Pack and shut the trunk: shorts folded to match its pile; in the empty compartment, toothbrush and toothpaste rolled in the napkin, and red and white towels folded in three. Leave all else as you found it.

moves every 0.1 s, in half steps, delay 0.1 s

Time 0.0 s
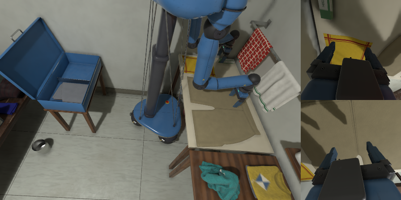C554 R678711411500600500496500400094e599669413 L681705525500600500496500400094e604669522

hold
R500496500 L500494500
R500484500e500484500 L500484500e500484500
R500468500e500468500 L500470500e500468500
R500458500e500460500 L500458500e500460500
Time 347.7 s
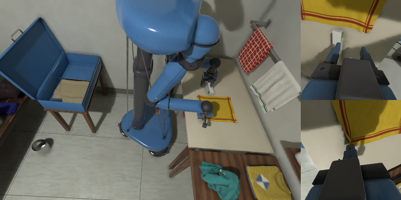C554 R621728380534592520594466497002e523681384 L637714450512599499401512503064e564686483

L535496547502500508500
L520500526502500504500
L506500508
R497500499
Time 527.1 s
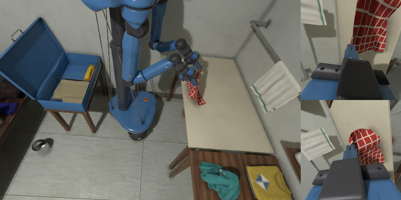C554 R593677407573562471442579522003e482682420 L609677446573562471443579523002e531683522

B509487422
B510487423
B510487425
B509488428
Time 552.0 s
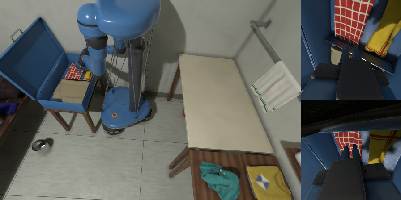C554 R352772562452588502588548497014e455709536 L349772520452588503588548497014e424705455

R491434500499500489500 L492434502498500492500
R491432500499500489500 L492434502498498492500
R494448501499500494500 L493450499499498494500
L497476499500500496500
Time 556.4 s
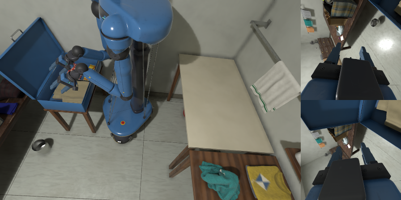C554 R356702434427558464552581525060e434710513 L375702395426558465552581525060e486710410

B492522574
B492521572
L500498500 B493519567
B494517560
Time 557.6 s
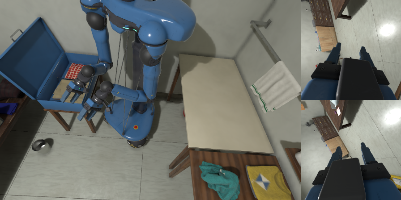C554 R392701381446558439538581544060e434710484 L425701353446558439538582543060e521710409

B503502520
B504503527
B504504535
B505504543
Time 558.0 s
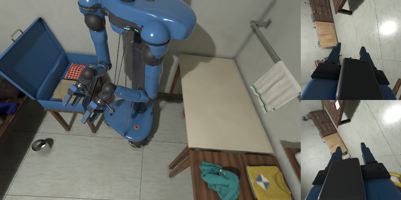C554 R399702371452558434535581547060e432710478 L434701346451558435535582546060e525710410

B506504549
B507506555
B508507561
B508507566
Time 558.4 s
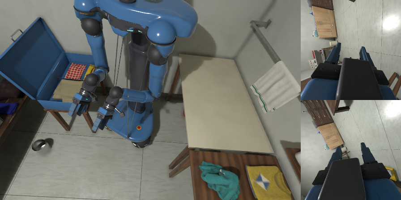C554 R414701354464558427526581552060e429710464 L453701335463558427526582552060e532710414

B508507571
B509507574
B509508576
B509508579
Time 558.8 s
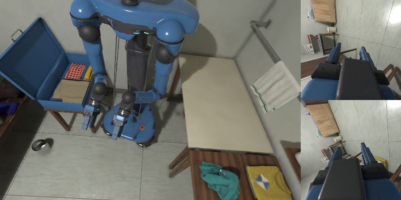C554 R437701337479558421515581556060e428710450 L478701326478558421515582556060e539710418

B510508580
B510508581
B509509580
B509508580
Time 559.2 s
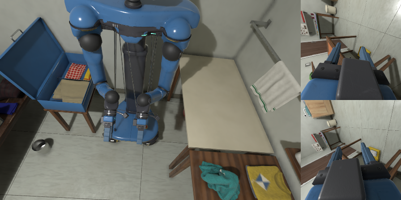C554 R472702322501558419499581558060e434710426 L515702322501558419499581558060e549710429

B510508578
B509508575
B508507571
B508506568
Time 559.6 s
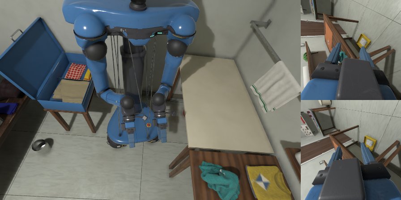C554 R501702317518558421487581557060e441710413 L543702327518558420487581557060e553710437

R499498503499500498500 B508506563
B507506557
B506505552
B506505545
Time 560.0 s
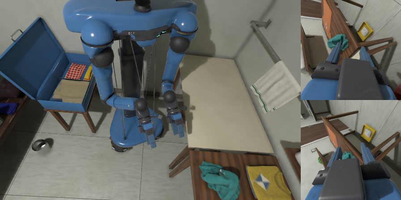C554 R530701319535558426476582553060e452710398 L569701337534558426476582553060e556710448

B505504538
B504503531
B503502524
B502502516
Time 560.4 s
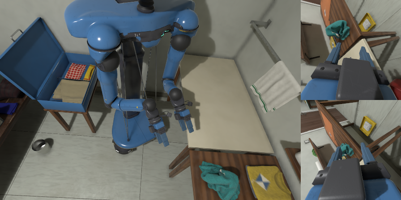C554 R544701321542558430471582550060e458710393 L581701343541558430471582550060e557710452

B501501508
B501499504
B501498509
B502497519
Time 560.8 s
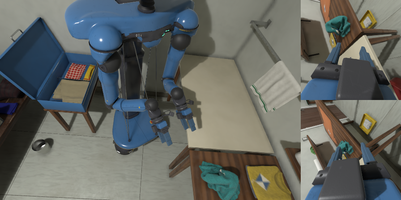C554 R547701322544558431470582549060e459710391 L583701345543558431469582549060e556710453

B503496529
B505494538
B506493547
B506491554
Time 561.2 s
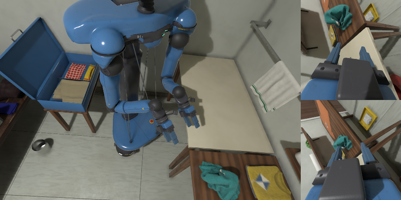C554 R558701325552558437464582545060e464710384 L592701352551558436464582545060e553710457

B507490561
B508490567
R500500500 B509490572
B509489575
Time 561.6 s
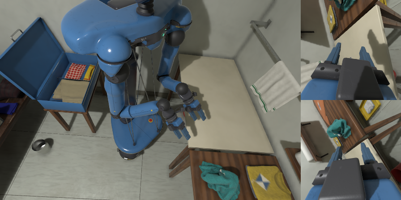C554 R578701334564558449456582537060e473710372 L605701367563558448455582537060e545710462

B509488577
B510488578
B510488578
B509489577
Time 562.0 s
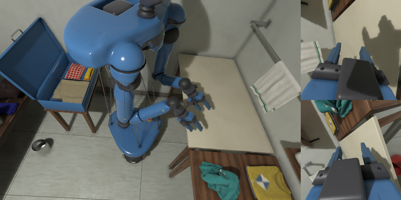C554 R598701349574558465448582525060e487710361 L616701388573558464448582525060e536710465

B509489574
B509489570
B508490565
B507491559
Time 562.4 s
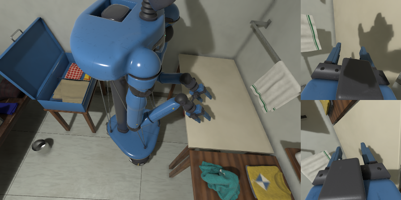C554 R612702366580558482444582513060e502710354 L622701408579558481444582513060e526710466

B506492551
B505494543
B504495535
B503496526
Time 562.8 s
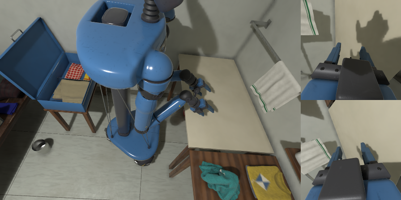C554 R620701379581558493443582506060e512710351 L623701422581558492442582505060e521710466

B501497515
B500499506
hold
hold
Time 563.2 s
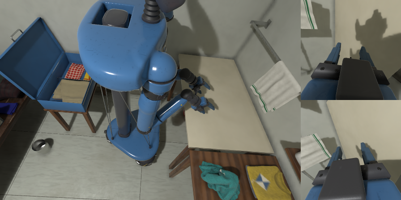C554 R620701381582558496442582504060e514710351 L623701424581558495442582504060e519710466

hold
hold
hold
hold
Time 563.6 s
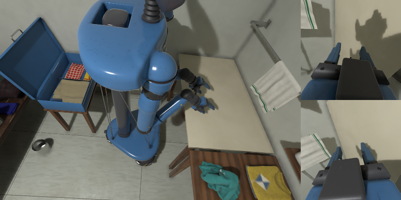C554 R621701382582558496442582504060e513710351 L623701425581558495442582504060e519710466

R526494498501494488500 L525494501499506489500
R552488496502486477500 L550488502496512478500
R558486496501484475500 L557486503494514474500
R558484496501484475500 L557486503496514473500
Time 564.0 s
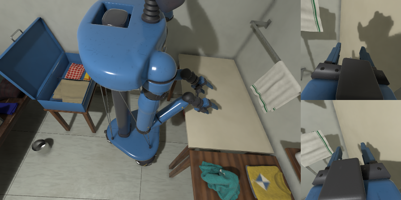C554 R629699381589546503454589500060e513710351 L632699425588547487454589505060e518710465

R558484496502484472500 L555486502496514473500
R558486496502484472500 L555484502496514473500
R555486495502484472500 L555484502496514473500
R557484494502484472500 L557484503496514473500
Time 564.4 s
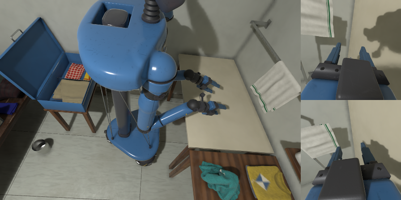C554 R642696380595528515473596497060e515710353 L644696425593528476473596506060e520710464

R561484496503492470500 L561484501494506470500
R566484498505500469500 L564484499493500468500
R566486498506502468500 L565484497491498469500
R566484498505502466500 L567484496490496467500
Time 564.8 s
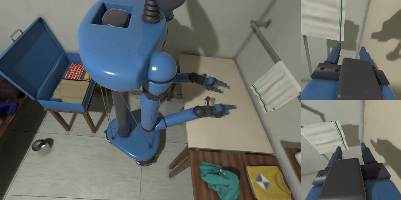C554 R657693379598504518496600499060e523710355 L658693425596504473496600501060e527710461

R566484498505502466500 L567486496490496467500
R564484499506502468500 L564486495491498469500
R558486500507502470500 L558486496491498469500
R554486500505502469500 L553486498493498468500
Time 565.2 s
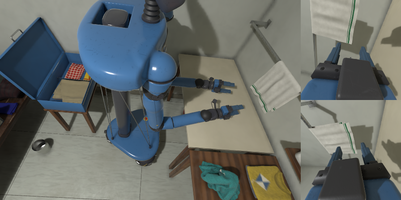C554 R671689379596478516521598504060e536709357 L673690424594478476521598494060e540709458

R549486500505502469500 L550486497494498470500
R547486501505502470500 L547486496493496472500
R543490501504510476500 L543488496496488478500
R540494500501520484500 L540492496498480483500
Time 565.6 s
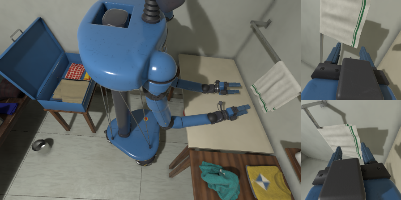C554 R681687379590459513541591506060e547706358 L682687423589459480540591491060e551706455

R538494499500526487500 L538494496497474486500
R535494498501524488500 L535496498496474488500
R522498500501514493500 L521498501499484494500
hold
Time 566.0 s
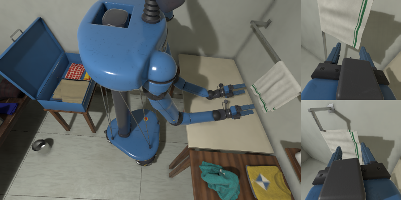C554 R689686379586450497550586498060e562699364 L691686423586450497550586498060e565700449

hold
hold
hold
R500500500 L502500499
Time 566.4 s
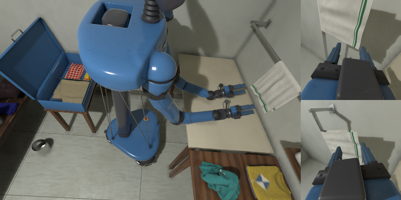C554 R689686379586450497550586498060e562699364 L690686423586450497550586498060e565700449

R509498500 L511500499
R524496499 L524498499
R535494498 L533498499
R537496497 L537500497
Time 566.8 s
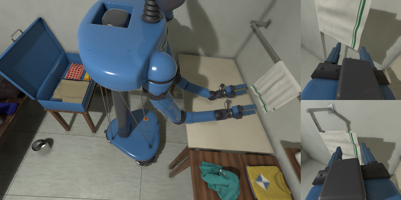C554 R694685379586450497550586498060e567696364 L695686422586450497550586498060e570697448

R537496497 L538500496
R538494499 L537500497
R533492499 L532496497
R526492498 L526494498
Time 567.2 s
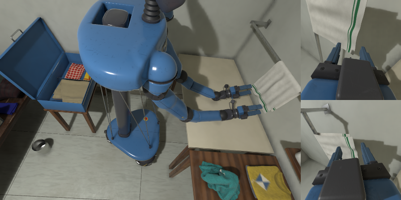C554 R702684379586449497551586498060e576689365 L703686422586450497550586498060e580690445

R521492498 L522492500
R520492499 L521492501
R516488501 L515490499
R507484501 L506484499
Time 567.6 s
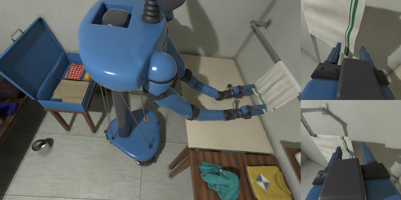C554 R706683378586450497550586498060e581685366 L707684422586450497550586498060e584686445

R500480500 L500480500
R497478499 L498478501
R498480501 L498480501
R500480500 L500480500
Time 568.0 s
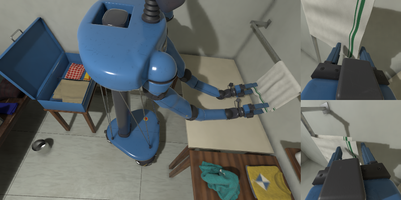C554 R706678378586450497550586498060e580686366 L708680422586450497550587498060e583687445

R500484500 L500484500
R500492500
R498498501
hold
